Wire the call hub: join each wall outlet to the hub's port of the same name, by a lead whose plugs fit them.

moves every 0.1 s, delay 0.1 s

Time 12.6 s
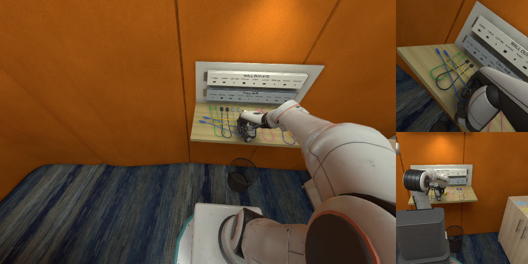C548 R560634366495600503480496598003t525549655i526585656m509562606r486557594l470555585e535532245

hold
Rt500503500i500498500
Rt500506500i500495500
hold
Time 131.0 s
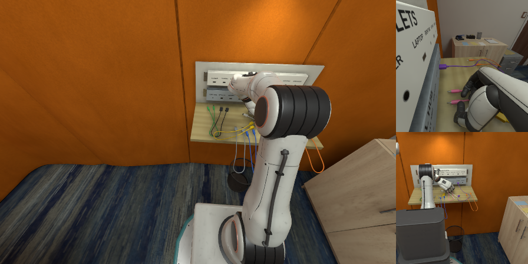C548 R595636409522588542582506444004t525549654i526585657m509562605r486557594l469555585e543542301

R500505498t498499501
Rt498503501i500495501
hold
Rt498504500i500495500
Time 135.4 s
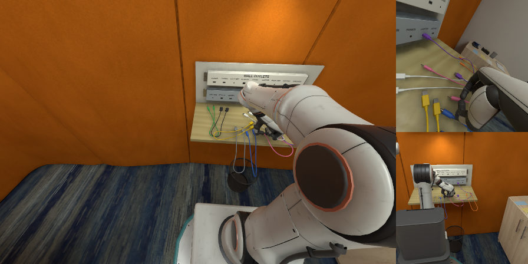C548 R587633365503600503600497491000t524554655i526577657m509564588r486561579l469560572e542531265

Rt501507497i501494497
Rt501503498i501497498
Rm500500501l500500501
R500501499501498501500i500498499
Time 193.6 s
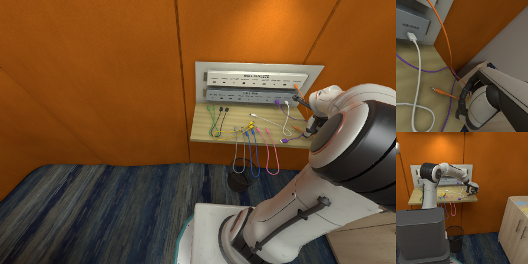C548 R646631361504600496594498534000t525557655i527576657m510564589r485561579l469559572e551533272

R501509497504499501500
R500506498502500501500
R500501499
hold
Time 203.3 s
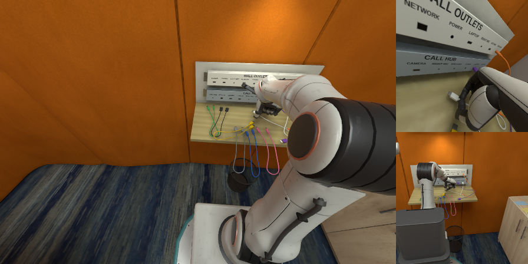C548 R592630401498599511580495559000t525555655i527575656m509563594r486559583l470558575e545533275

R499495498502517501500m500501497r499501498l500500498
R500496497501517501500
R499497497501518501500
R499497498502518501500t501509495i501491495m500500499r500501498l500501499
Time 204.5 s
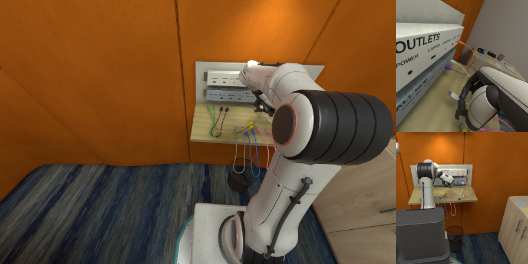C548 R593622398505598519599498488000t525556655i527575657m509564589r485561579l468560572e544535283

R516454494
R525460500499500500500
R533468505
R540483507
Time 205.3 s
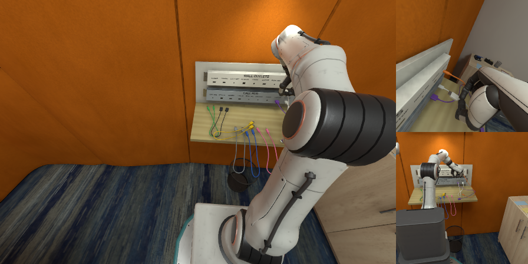C548 R617597398503598518599499487000t525556655i527575657m509564589r485561579l468560572e549536286

R504500499
hold
Rt500507497i500494497
Rt500504498i500496498
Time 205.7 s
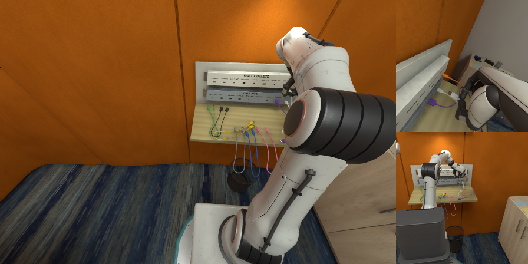C548 R621597398504598519599498487000t525556655i527575657m509564589r485561579l468560572e550536287

hold
R500499500t501505498m500500501r500500501
R500499507500499499500l501499501
R501499516500498498500
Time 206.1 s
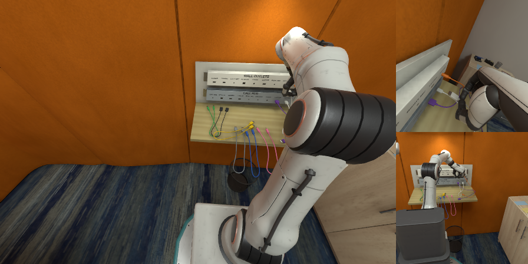C548 R621597398504598519599498487000t524556655i527575657m509564589r486561580l468560572e550536287

R501499521499498498500
R501498520500498498500
R500498513
R500498504r500500499
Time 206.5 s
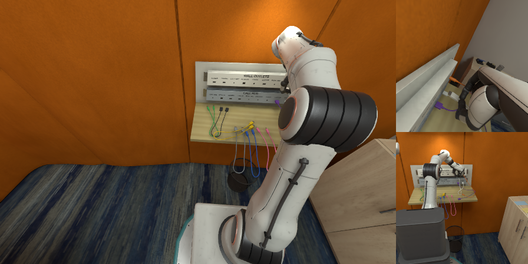C548 R621597407506598518599495490000t524556655i527575657m509564590r486561580l469559573e552539294

hold
hold
hold
R500499502500499500500
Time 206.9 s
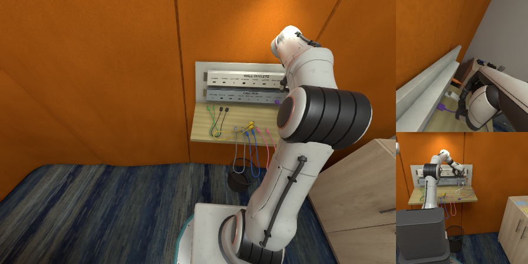C548 R621597408507598519599495491000t524556655i527575657m509564590r486561580l469559573e552539295

R501499505
R501499506
R500499505
R500499504
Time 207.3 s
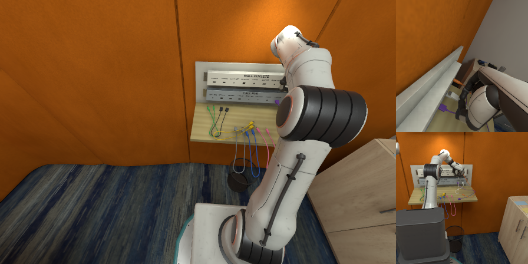C548 R622597410507598519600495492000t524556655i527575657m509564590r486561580l469559573e553540296

R500499503
R500497501503500500500
R499495499505500500500
R499494499506500500500t501506497i501494497
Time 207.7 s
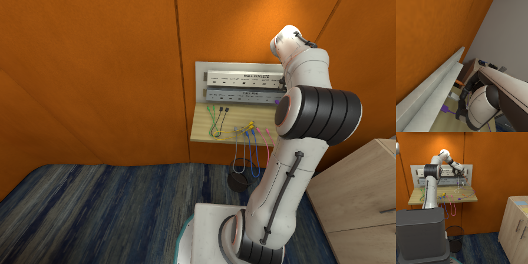C548 R622597412506598520600495491000t524556655i527575657m509564590r486561580l469559573e553541297

R500496500506500500500t501507496i501493496
R500497501t502506497i501494497m500500499l500501499
R500498502t502507496i501493496
R500499503t503508496i502492496
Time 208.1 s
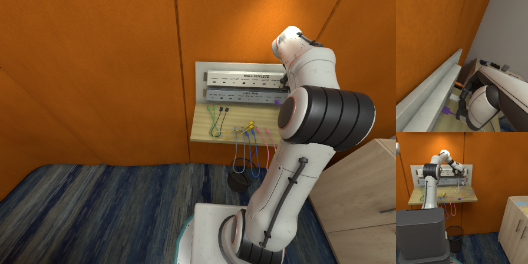C548 R622595412507596527599496491000t523556655i526575657m509564590r486561580l469559573e552539294

Rt503509496i502491495
Rt503510495i502490494
hold
Rt503512494i502488493m500500501l501500501
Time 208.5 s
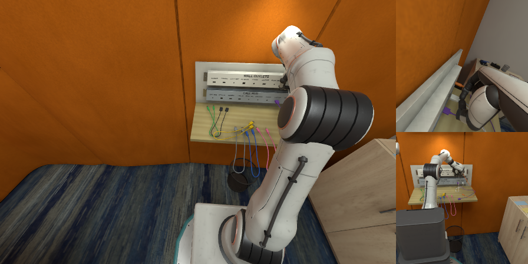C548 R622595413507596527599496491000t523556655i527575657m509564589r486561580l468560572e552539294

R500499503t505518490i504483489
R500499505t505519489i504482488
R499500507l501500500
R499500508i504481488
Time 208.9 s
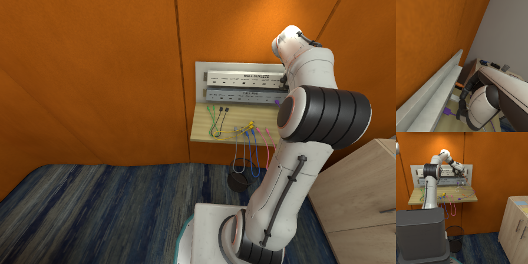C548 R622595414507596527599496491000t522556655i526575657m509564590r486561580l469560573e552540295

R500499509t505519489m500500499
R500499509
R500500510
R500500511
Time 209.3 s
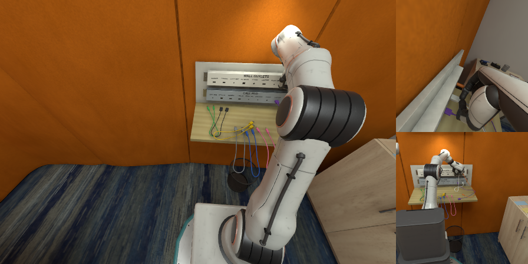C548 R622595415507596527599496490000t522556655i526575657m509564589r486561580l469560572e553541297

hold
R500500511
hold
hold
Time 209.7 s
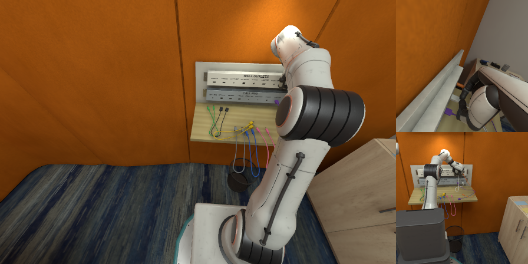C548 R622595415507596527599496490000t522556655i526575657m509564589r486561580l469560572e553541298

R500499504t505517490i503484489m500500502
R500499498t504508495i502494494m500501505r500500504l500500503
R500499497t502497498i499505498m500497511r500495508l502496507
Rt501493499i497509499m499499510r500498507l501496510
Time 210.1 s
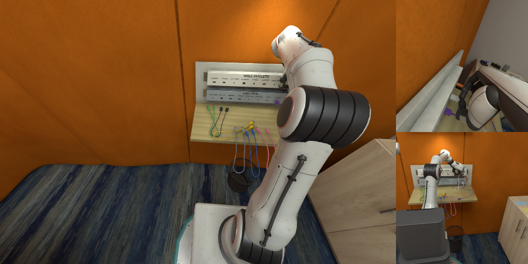C548 R622595414507596528599496491000t523556655i528576657m509564591r486561581l469560573e552540296

R500499498t501491501i498510501m499500509r500499504
R500499497t500495501i499505501r500500503l500500505
R500495495m500500503r500500503
R499490494m500499502r500500503
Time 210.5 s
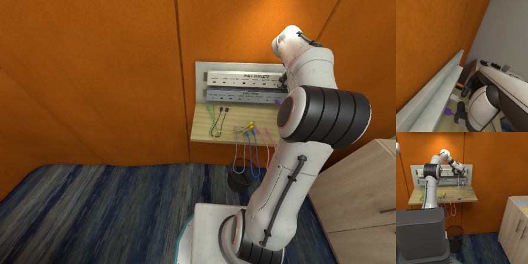C548 R622595414507596527600496491005t524548654i525585657m509563603r486558589l469556583e552540295

R499487492r500500503
R498487490
R491490484499500500500r500500502
R482495478498500500500
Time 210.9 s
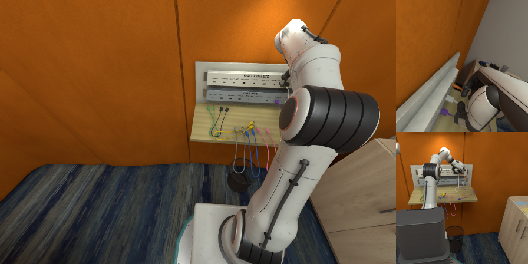C548 R621590410507596527600496491004t524548654i525585657m509562605r486557593l470556585e552538292

R474498471498499499500
R468499467497499499500
R463501468496500500500
R460506474496500500500
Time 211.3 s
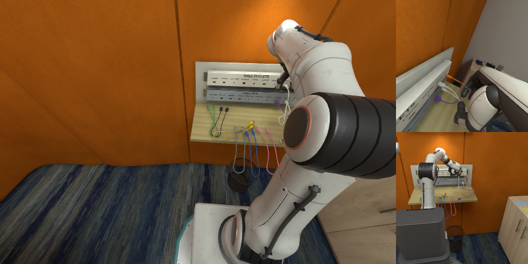C548 R609589397508597524600494492004t524548654i525585657m509562605r486558594l470556585e546534280

R457512484496499501500
R456516494496499501500
R455519501496499501500
R454521504496499500500
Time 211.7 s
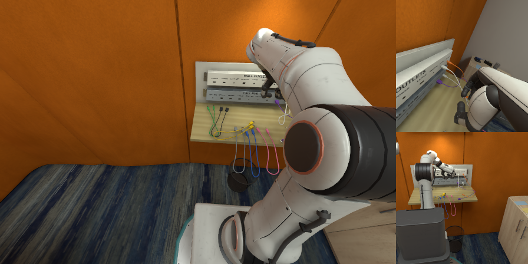C548 R590595392508598520600493493004t524548654i525585657m509562605r486558594l470556585e542532272

R454521504496499500500
R454520504496499501500
R456520504496499501500
R456522506497499501500
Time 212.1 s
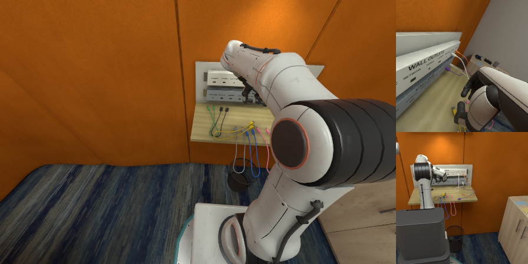C548 R571604393509599515600492495004t524548654i525585657m509562605r486558594l470556585e540533276

R458523510497500501500
R461525515497500501500
R465527521497499501500
R469528525
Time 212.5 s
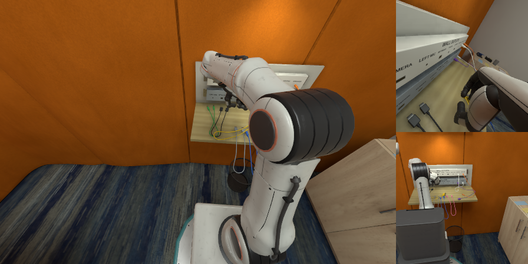C548 R555613397509599511600491495004t524548654i525585657m509562605r486558594l470556585e535535286

R471528527499499501500
R474527525498499501500
R480522520
R485516515
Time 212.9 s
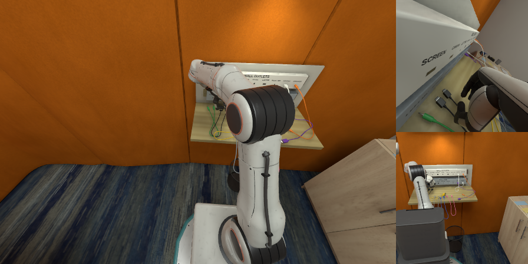C548 R541626409509599506600491496004t524548654i525585657m509562605r486558594l470556585e529543301

R492507508
hold
hold
hold
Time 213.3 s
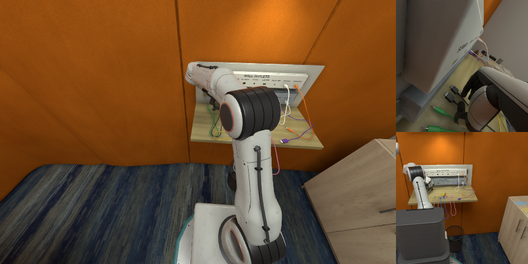C548 R538629412509599507600492496004t524548654i525585657m509562605r486558594l470556585e527546306

hold
hold
R500505503498499500500
R499510506497498500500
R499512505497498500500
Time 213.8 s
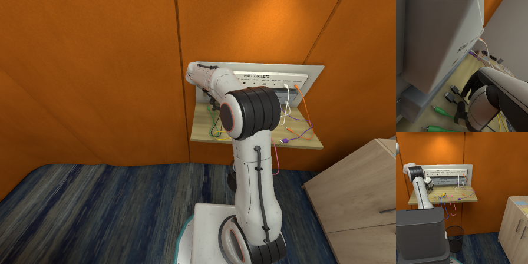C548 R537630412508599506600492497004t524548654i525585657m509562605r486558594l470556585e527547307

R500508502
R500506500
R501506499
hold
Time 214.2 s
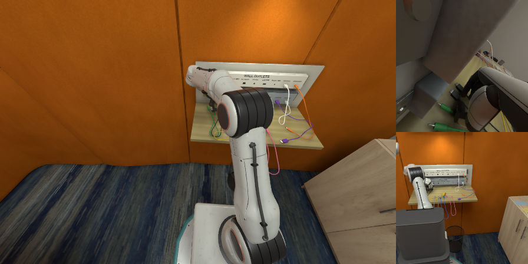C548 R537635414508600503600492499004t524548654i525585657m509562605r486558594l470556585e526549309

hold
hold
Rt500505500i500495500
hold
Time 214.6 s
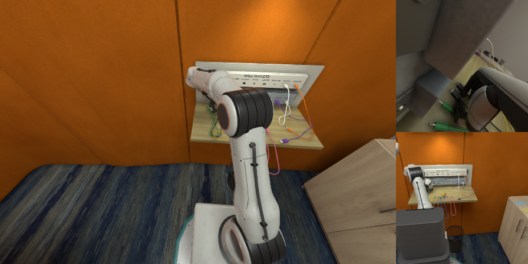C548 R537636414508600503600492499004t524548654i525585657m509562605r486558594l470556585e526549309

Ri500495500
Rt500503500i501495500
Rt500503500i501494499
Rt500503500i501494499
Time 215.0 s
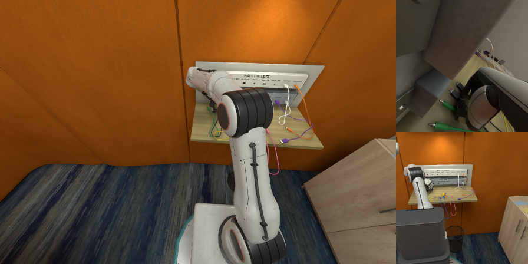C548 R537636414508600503600492499000t524553654i526580657m509562605r486558594l470556585e526549309

Rt500504500i500495499
Rt500504500i499500500
Rt500501500i500501500
Rt501502498i501496498r500500499l501500499
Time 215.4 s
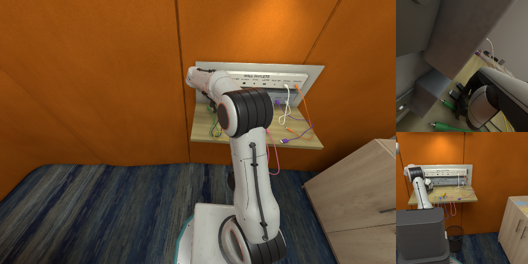C548 R537636414508600503600492499000t524556655i526576657m509562605r486558594l470556585e526549309

Rt501503498i501494498m500500496r500500496l501500496
hold
Rm500500495r500500496l501500496
Rm500500495r500500496l501501496
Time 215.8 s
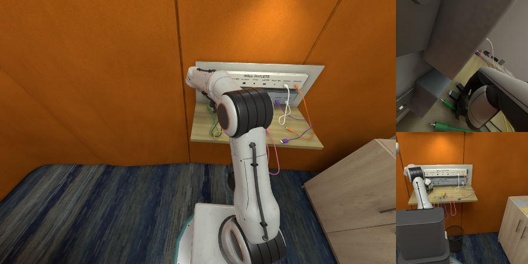C548 R537636414508600503600492499000t524556655i526575657m509562602r486557590l470556581e526549309

Rt501504498r500500496
Rt501503498i501497498r500500498
Rt500499499i500502499m500500503r500500503l501500502
Rt500494499i499507499r499501505l500500504
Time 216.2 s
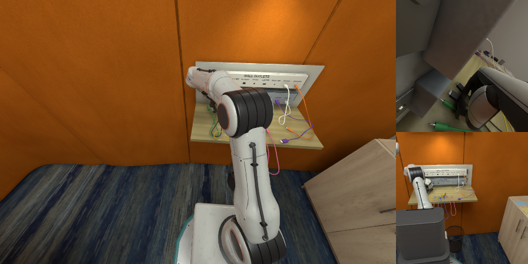C548 R537636414508600503600492499000t524556655i527575657m509562597r486557586l470557578e526549309

Rt500493500i498509500m500500503r499501505l500500504
Rm500500503r500500503
Rm500500503r500500503l500500502
Ri500501500m500500503r500499502l500499502
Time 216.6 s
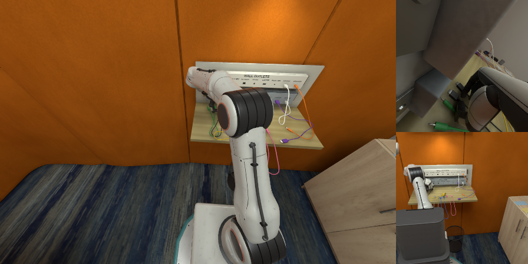C548 R537636414508600503600492499003t524549654i525584657m509562601r486558592l470557582e526549309

Rm500500503
Rl500499501
hold
hold
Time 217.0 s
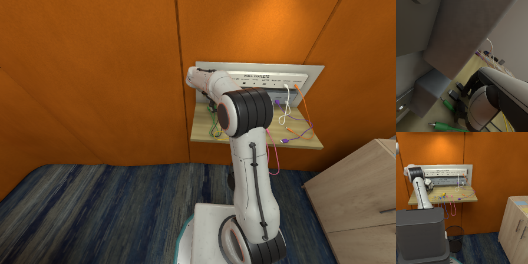C548 R537636414508600503600492499004t524548655i525585657m509562605r486557594l469555584e526549309

hold
R500501499
R500502499t500503500i500497500
R501502499t500505500i500495500
Ri501495500
Ri501494500
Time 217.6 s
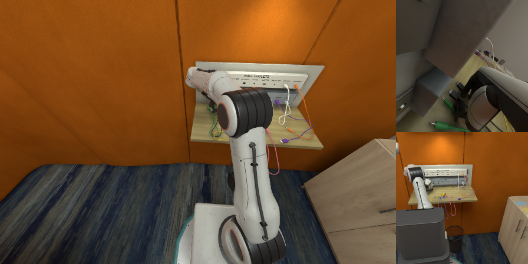C548 R537636414508600504600492499001t524550654i525584657m509562605r486557594l469555584e526549310

Rt500503501i501494500
Rt500503500i500494499
Rt500504500i500494499
Rt500504500i500499500
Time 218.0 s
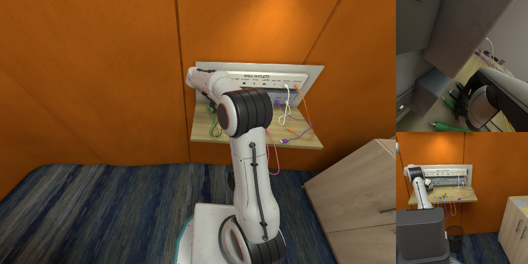C548 R537636414508600504600492499000t524554655i526577657m509562605r486557594l469555584e526549310

Rt500504500
Rt500501499i500497499
Rt501503498i501494498m500500498r500501498l501500498
Rm500500496r500500496l501501497
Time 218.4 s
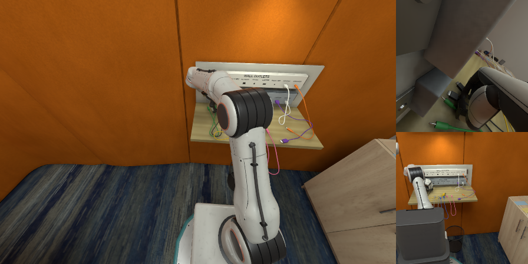C548 R537636414508600504600492499000t524556655i526576657m509562605r486557594l469555584e526549310

Ri501495498m500500496r500500496l501501496
Rm500500496r500501496l500501497
Rm500500497
Rr500501498l500500499
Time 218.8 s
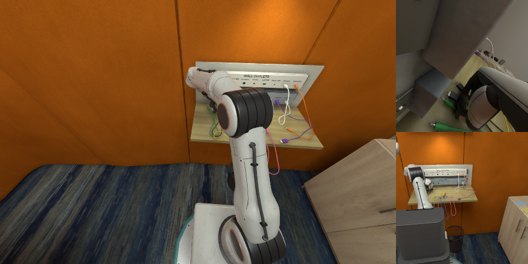C548 R537636414508600504600492499000t524555655i527575657m509562601r486557589l470557580e526549310

Rm499500498
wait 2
R500495498
R499489495
R494485490500500501500
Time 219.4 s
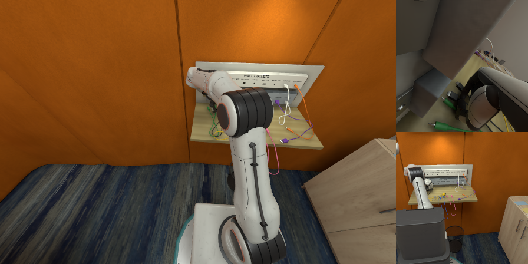C548 R537636414508600503600492499000t524555655i527575657m509562598r486558587l470557579e526549309

R487485484501500502500m500500499r500501498l501501499
R481485478502499502500m500501497r500501497l500501497
R476484473502499503500m500501496r500501497
R475485471501500503500r499501497l500501498
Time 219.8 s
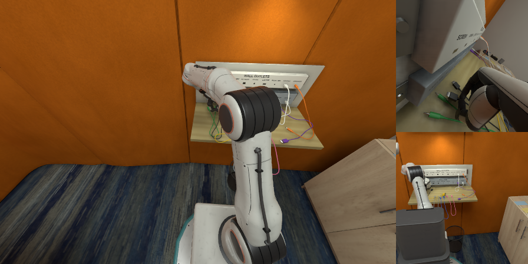C548 R533630409506600505600494499000t524555655i527575657m509562597r486559586l470557578e526544302

R477488469501500502500l501500499
R479493465500501502500m500500501r499500500l501500500
R481498460499502501500r500500501
R483501458499503501500m500500502r500499502l501499501
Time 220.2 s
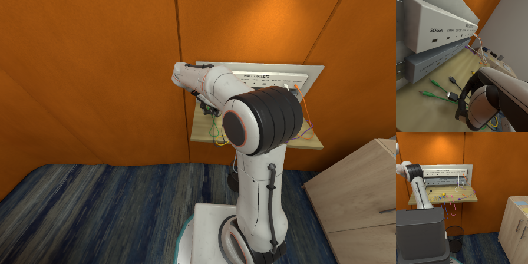C548 R520624394503600508600497499000t524555655i527575657m509563594r485559583l469558576e526539291

R484502457499503500500m500499502l501499502
R484502457499503500500r500500502
R484503457m500500502
R484503457499502501500r500500501
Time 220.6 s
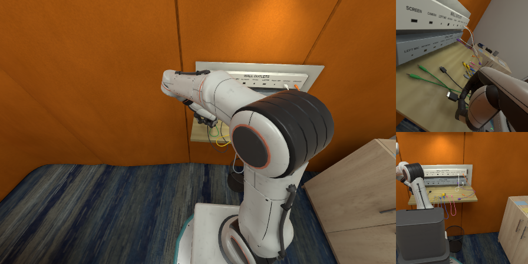C548 R513625376503600508600497495000t524555655i527575657m509562596r486559586l470557578e528535281

R485504460498503501500
R488505477
R491506496497502500500
R496507514
